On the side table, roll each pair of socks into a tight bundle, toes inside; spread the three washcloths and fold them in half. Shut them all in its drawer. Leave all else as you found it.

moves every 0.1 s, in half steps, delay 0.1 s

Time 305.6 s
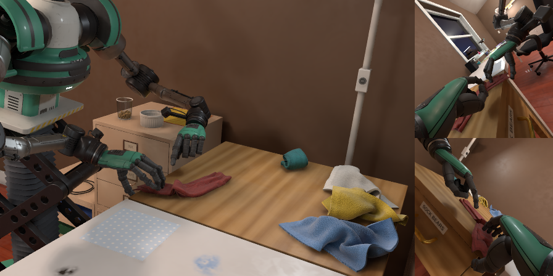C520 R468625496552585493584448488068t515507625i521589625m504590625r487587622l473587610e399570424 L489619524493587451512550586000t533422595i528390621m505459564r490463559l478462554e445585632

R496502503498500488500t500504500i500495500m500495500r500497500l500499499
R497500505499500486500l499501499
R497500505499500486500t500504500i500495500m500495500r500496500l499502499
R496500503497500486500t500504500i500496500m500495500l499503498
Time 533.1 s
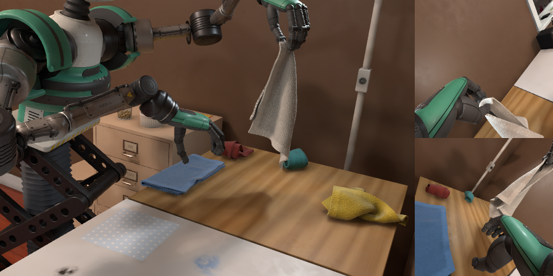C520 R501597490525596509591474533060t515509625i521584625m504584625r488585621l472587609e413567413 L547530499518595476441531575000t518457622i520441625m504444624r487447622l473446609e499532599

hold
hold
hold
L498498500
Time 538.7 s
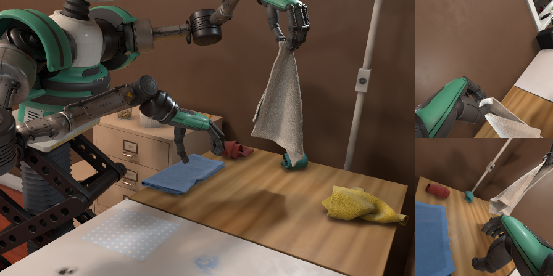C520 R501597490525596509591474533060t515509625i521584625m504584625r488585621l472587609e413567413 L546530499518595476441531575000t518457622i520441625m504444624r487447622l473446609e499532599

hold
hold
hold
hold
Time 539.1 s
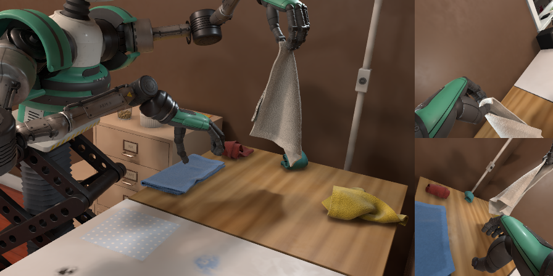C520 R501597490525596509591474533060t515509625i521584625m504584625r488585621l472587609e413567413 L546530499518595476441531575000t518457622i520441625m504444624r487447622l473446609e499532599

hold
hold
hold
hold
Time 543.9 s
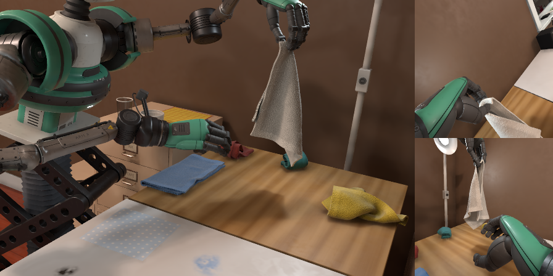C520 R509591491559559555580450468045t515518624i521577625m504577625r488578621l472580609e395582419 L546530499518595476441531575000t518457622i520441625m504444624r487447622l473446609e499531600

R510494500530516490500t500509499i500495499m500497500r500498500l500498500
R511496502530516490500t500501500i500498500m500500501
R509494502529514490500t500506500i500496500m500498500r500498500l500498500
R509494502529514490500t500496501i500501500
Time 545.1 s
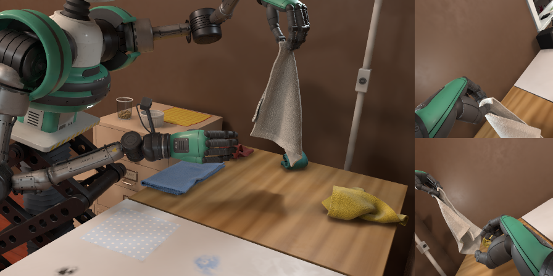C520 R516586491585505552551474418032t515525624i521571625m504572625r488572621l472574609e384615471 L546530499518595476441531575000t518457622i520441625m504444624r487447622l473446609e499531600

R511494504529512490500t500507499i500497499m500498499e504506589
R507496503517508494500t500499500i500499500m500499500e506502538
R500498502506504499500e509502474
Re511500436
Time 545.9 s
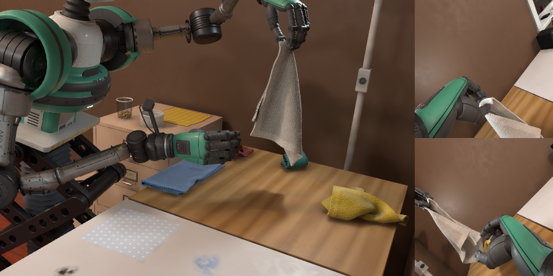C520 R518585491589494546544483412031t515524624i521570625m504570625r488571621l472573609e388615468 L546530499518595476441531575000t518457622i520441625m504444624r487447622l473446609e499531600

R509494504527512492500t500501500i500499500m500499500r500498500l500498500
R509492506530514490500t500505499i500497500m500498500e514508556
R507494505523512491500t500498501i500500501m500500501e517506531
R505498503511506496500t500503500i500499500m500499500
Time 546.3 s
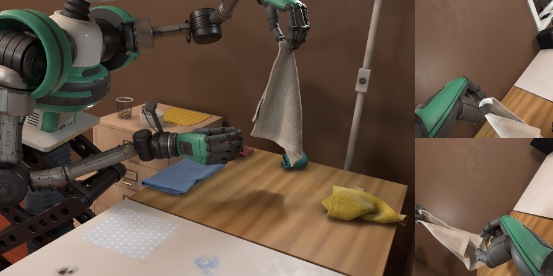C520 R520584492591480535536498407025t515528624i521567625m504568625r488569621l472571609e390616475 L546530499518595476441531575000t518457622i520441625m504444624r487447622l473446609e499531600

Rt500497501i500501500
hold
hold
Rm500501500
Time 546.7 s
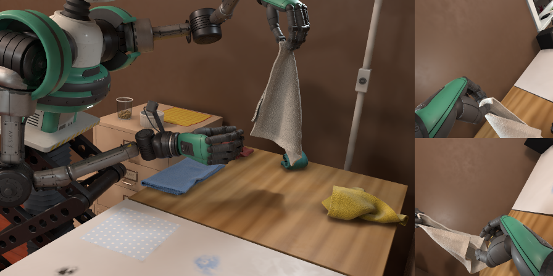C520 R520584492592479533534500406027t515526625i521568625m504568625r488569621l472571609e392616476 L546530499518595476441531575000t518457622i520441625m504444624r487447622l473446609e499531600

hold
hold
hold
R517496505
R535494509
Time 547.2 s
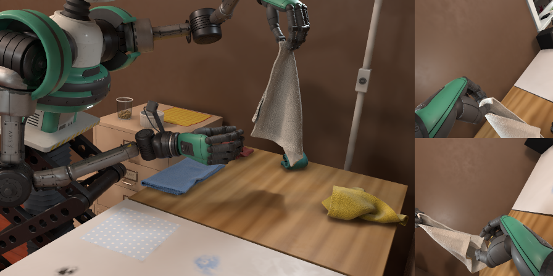C520 R521584492592479533534500406028t515526625i521568625m504569625r488569621l472571609e393617477 L546530499518595476441531575000t518457622i520441625m504444624r487447622l473446609e499531600

R541492512
R541494512
R539494512
R537494511
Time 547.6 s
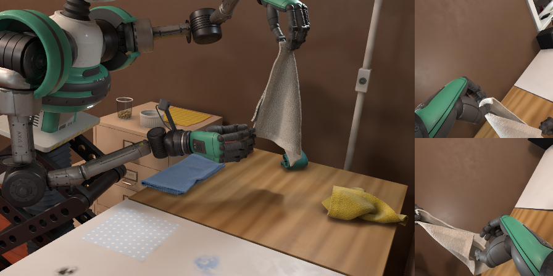C520 R530582494592479533534500406028t515526625i521568625m504569625r488569621l472571609e402617480 L546530499518595476441531575000t518457622i520441625m504444624r487447622l473446609e499531600

R524496505
hold
hold
R498498500
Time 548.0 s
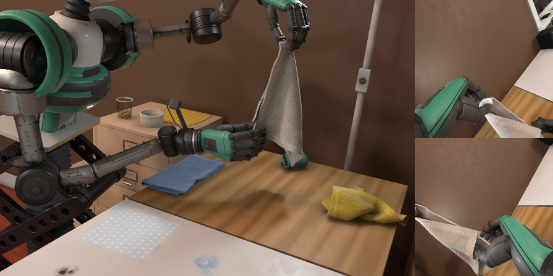C520 R534582495592479533534500406028t515526625i521568625m504569625r488569621l472571609e405617481 L546530499518595476441531575000t518457622i520441625m504444624r487447622l473446609e499531600

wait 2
Rt500503500i500498500m500498500r500498500l500498500
Rt500506500i500496500m500495500r500496500l500495500
Ri500496500r500496500l500495500
Rt500505500i500495500m500495500r500496500l500495500
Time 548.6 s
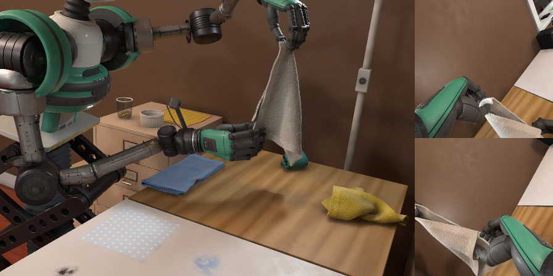C520 R534582495592479533534500406021t515529625i521565625m504566625r488566621l472568609e405617481 L546530499518595476441531575000t518457622i520441625m504444624r487447622l473446609e499531600

Rt500505500i500495500m500495500r500496500l500495500
Rt500505500i500495500m500495500r500496500l500495500
Rt500505500i500495500m500495500r500496500l500495500
Rt500505500i500495500m500495500r500496500l501495500
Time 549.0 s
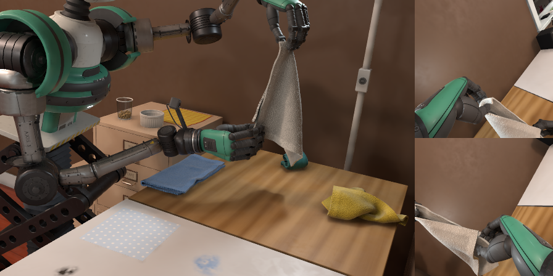C520 R534582495592479533534500406009t515535625i521560625m504560625r488561621l472561609e405617481 L546530499518595476441531575000t518457622i520441625m504444624r487447622l473446609e499531600

Rt500505500i500495500m500495500r500496500l501495500
Rt500505500i500495500m500495500r500496500l500495500
Rt500507500i500494500m500495500r500495500l500495500
Rt500508499i500493499m500495500r500495500l500495500
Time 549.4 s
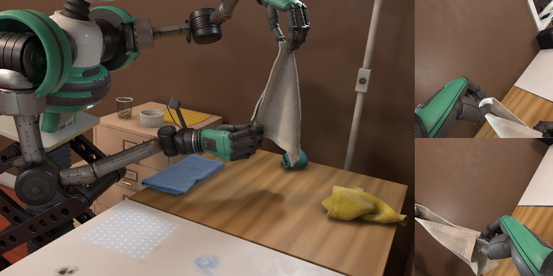C520 R534582495592479533534500406001t515538626i521556627m504553626r488555622l472554609e405617481 L546530499518595476441531575000t518457622i520441625m504444624r487447622l473446609e499531600

Rt500506499i500491498m500494500r500495500l500495500
Rt500508497i499493497m500497498r500494500
Rt501517494i499488496m500496497r500495500
Rt502526491i498485495m500494496
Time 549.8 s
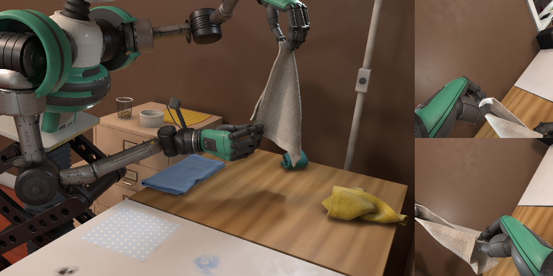C520 R534582495592479533534500406000t515538626i522555627m504552626r488549622l472550609e405617481 L546530499518595476441531575000t518457622i520441625m504444624r487447622l473446609e499531600

Rt502529489i498482493m500492496
hold
hold
hold
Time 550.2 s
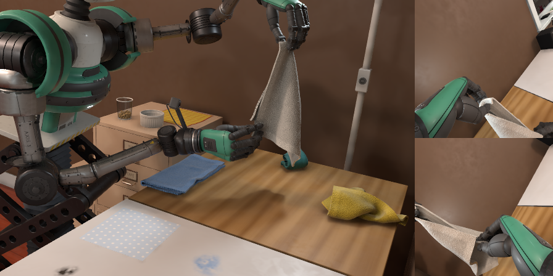C520 R534582495592479533534500406000t514540626i524553627m503551626r488547622l472549609e405617481 L546530499518595476441531575000t518457622i520441625m504444624r487447622l473446609e499531600

hold
hold
hold
hold
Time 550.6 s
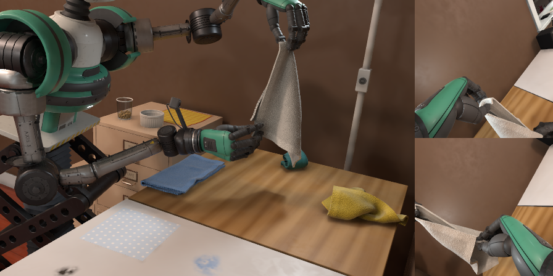C520 R534582495592479533534500406000t514540626i524553627m503552626r488547622l472549609e405617481 L546530499518595476441531575000t518457622i520441625m504444624r487447622l473446609e499531600

hold
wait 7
R490494490491496508500e491500475 L499500506
R479490480483492516500 L497502513502502500500
R476486474479490517500 L495502513
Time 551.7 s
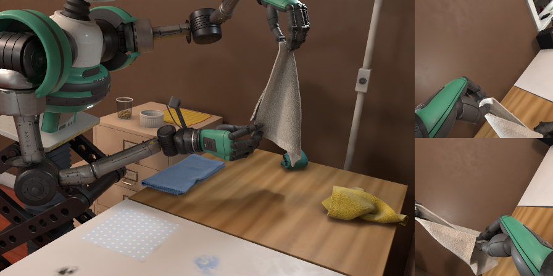C520 R533582494592482535535499406000t514540626i524553627m503552626r488547622l472549609e405617479 L546530500518595476441531575000t518457622i520441625m504444624r487447622l473446609e499531600

R477486476479490517500 L495502513502502502500
R479484478479490517500 L497504515
R481486477479490517500 L497508517502502502500
R481486479479492519500 L495508517502502502500
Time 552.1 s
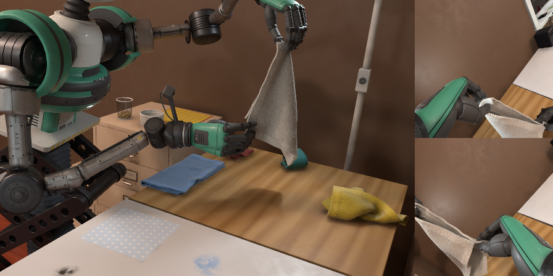C520 R528579490590499543543490410000t514540626i524553626m503551626r488547622l472549609e402615464 L546531503518596477442529576000t518457622i520441625m504444624r487447622l473446609e499532603

R481484479479492519500 L495508515502502502500i500512496
R482482481479490517500 L495510513502502502500
R484482481481490516500e510460422 L497510515502502502500
R484482483481490518500 L497510515502502502500
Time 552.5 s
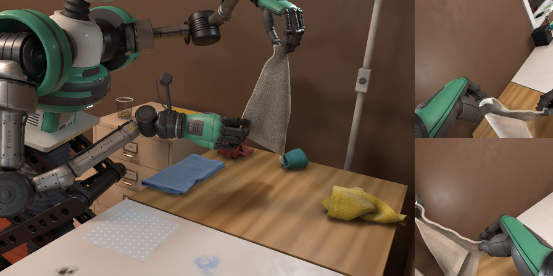C520 R524576485585520548551482416000t514540626i524552626m503551626r488547622l472549609e404607444 L544533507516596478443527578000t518458622i521441625m504444624r487447622l473446609e498534606

R485482485479490519500 L495510515502502502500
R485482487479490519500 L495512515502502502500
R487482486479490517500 L497512515
R487480486479490517500 L497514515502502502500
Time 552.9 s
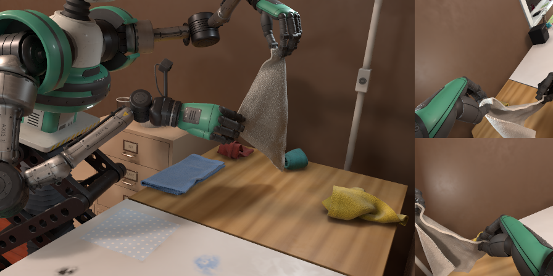C520 R521573482579536550559478422000t514540626i524552626m503552626r488547622l472549609e406600434 L544535509515597479444526579000t518458622i521441625m504444624r487447622l473446609e498535609

R487480488479490519500 L495514515503502504500
R490480490479490519500 L495514515
R490478490481490516500e521452465 L495514515502502502500
R490478492481490516500e522454469 L497514515
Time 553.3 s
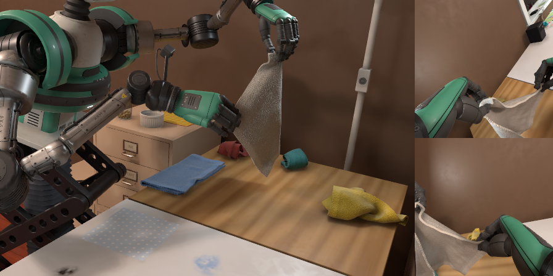C520 R517569480568555548569475432000t514540626i524552626m503552626r488547622l472549609e411588423 L543539513514597481445524580000t518458622i521441625m504444624r487447622l473446609e497537612

R490480492479490519500 L497514515502502502500
R492478493479490519500 L495516515
R493478495479490517500 L495516515502502502500
R495478497479490517500 L497516515
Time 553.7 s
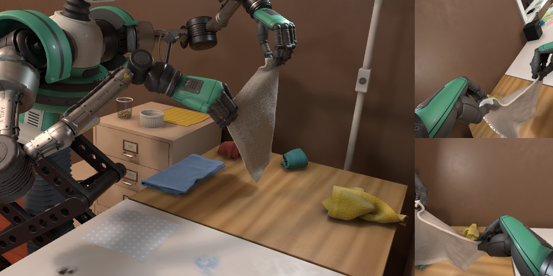C520 R515565478557570543577475441000t514540626i524552626m503552626r488547622l472549609e417580419 L542543516512598482445522581000t518458622i521441625m504444624r487447622l473446609e496539615

R496478499479490519500 L497518515502502502500
R496478499479490519500 L497518517502502502500
R496478501479490517500 L495518517502502502500
R496478503479490517500 L495520515
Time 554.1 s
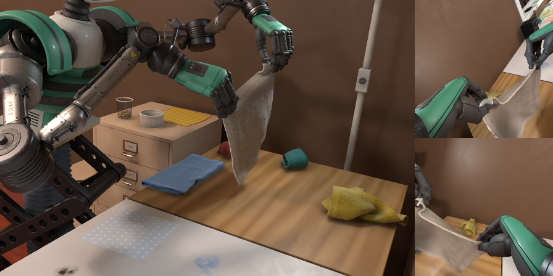C520 R514562477545582536583477449000t514540626i524552626m503552626r488547622l472549609e424575419 L541546519511598483446520582000t518458622i521441625m504444624r487447622l473446609e495540618

R498478502479490517500 L497520515502502502500
R499478504479490519500 L497520515
R499478506479490519500 L497520515502502502500
R502476508479490517500 L497520517e491502516
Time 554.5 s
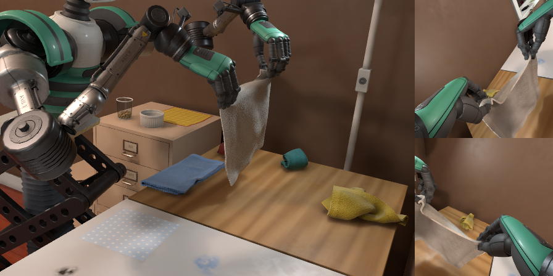C520 R513558478531591526589481459000t514540626i524552626m503552626r488547622l472549609e434569421 L540551522510598484447519583000t518458622i521441625m504444624r487447622l473446609e493543621

R502478508481492514500 L495520515502502502500i499512496
R499486504488496509500 L498512511
hold
R500500498
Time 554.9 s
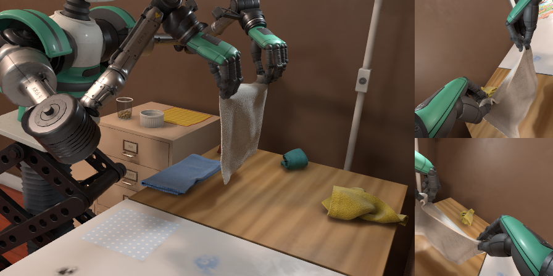C520 R513554479520597515593486466000t514541626i524552626m503552626r488547622l472549609e442563424 L540555525509598485448518584000t518458622i521441626m504444625r487447622l473446609e492543624

R500500498500500500500
hold
hold
hold
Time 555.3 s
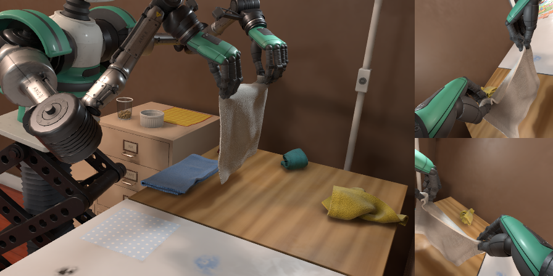C520 R513554479520597515593486467000t514541626i524552626m503552626r488547622l472549609e442563424 L540555525509598485448517584000t518458622i520441626m504444625r487447622l473446609e492544624

hold
hold
hold
hold
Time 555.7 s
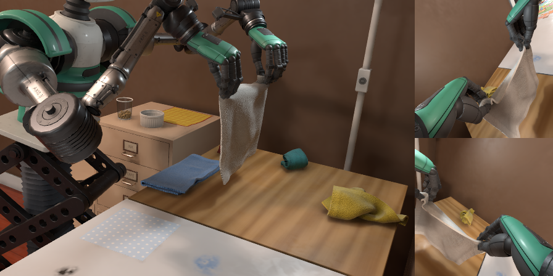C520 R513554479520597515593486467000t514541626i524552626m503552626r488547622l472549609e442563424 L540555525509598485448517584000t518458622i520441626m504444625r487447622l473446609e492544624

hold
hold
hold
hold
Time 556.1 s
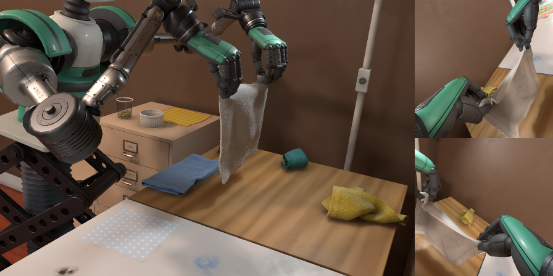C520 R513554479520597515593486467000t514541626i524552626m503552626r488547622l472549609e442563424 L540555525509598485448517584000t518458622i520441626m504444625r487447622l473446609e492544624

hold
hold
hold
hold
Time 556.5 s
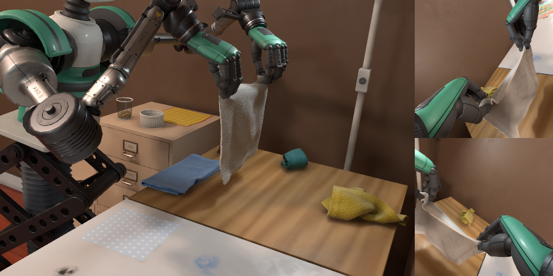C520 R513554479520597515593486467000t514541626i524552626m503552626r488547622l472549609e442563424 L540555525509598485448517584000t518458622i520441626m504444625r487447622l473446609e492544624

hold
hold
R521506485 L522508489
R543512473 L544516476498498498500
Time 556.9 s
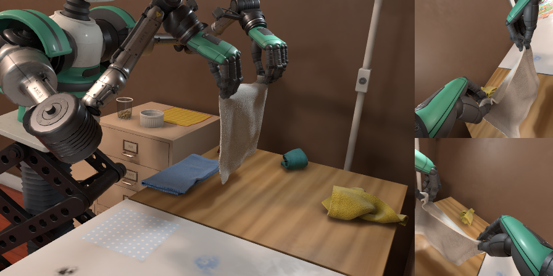C520 R513554479520597515593486467000t514541626i524552626m503552626r488547622l472549609e442563424 L540555525509598485448518584000t518458622i520441626m504444625r487447622l473446609e493544622

R554516466500502498500 L557522470
R554514466499502496500 L557522470
R552512467 L555520470498500498500
R552512467499500496500 L555518470497500496500
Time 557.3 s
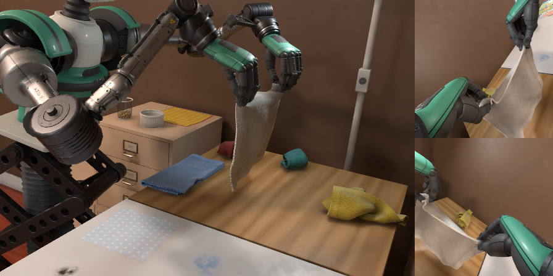C520 R523557473520597515593485466000t514541626i524552626m503552626r488547622l472549609e442564425 L550559519509598484448518583000t518458622i520441626m504444625r487447622l473446609e496545616

R552514467499502494500e500500500 L555518470
R552514467e502500500 L555520470499498496500
R552514467501502496500e505500505 L555520470497498496500e511500455
R553514469499500496500 L555520470e510498451
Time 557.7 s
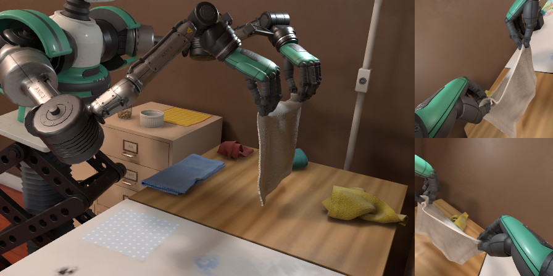C520 R534559467523596514593483466000t514541626i524552626m503552626r488547622l472549609e443564425 L561563512510598482449520583000t518458622i520441626m504444625r487447622l473446609e499547606

R553512469499502494500 L555518470497500496500e509498445
R552514467 L555520470
R552512467499502496500 L555518470497498496500
R547516470499500496500 L550522473
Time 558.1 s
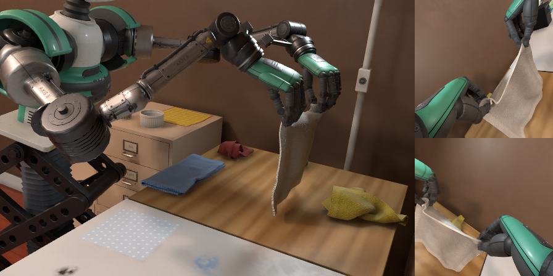C520 R547563460524596514592481466000t514541626i524552626m503552626r488547622l472549609e447564428 L574567505511597480449523583000t518458622i520441626m504444625r487447622l473446609e501547591

R518526486499500494500 L520530490
R487538505 L489540508499500496500
R470544514499502496500 L472546520497500496500
R467546517499502496500 L468544523
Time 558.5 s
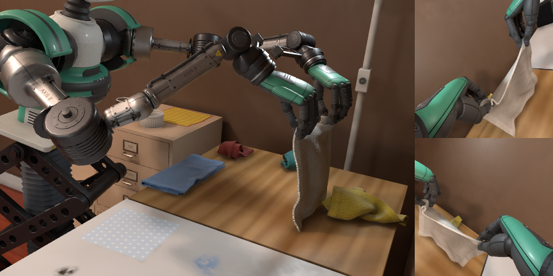C520 R550568457526596513592479466000t514541626i524552626m503552626r488547622l472549609e446566428 L578574503512597479449524583000t518458622i520441626m504444625r487447622l473446609e501549590

R463546518499502496500 L468542521498500498500
R459544519499502494500 L466540521495500497500
R457542521497502495500 L464538522495500497500e486522558
R456540524497504495500e464518485 L464538524496500499500e484518552
